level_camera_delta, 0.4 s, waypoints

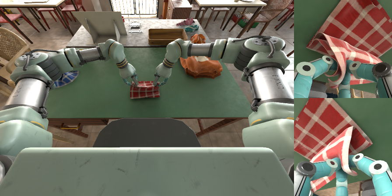R 60 500 414, -34 93 -13, 32 -2 -95, 0, tips 0 -8 144, 10 3 144, -6 1 143. L -76 499 410, 34 93 -13, 31 1 95, 0, tips 0 8 142, 9 -3 142, -6 -1 141. Base. Head 0 58. Camera 1388, 0 85 53, 100 0 0

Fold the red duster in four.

R498540535495499500534t500525481i466482470m530485473 L495541535495500501522t500480486i471514477m527512477 B500500500 E499499
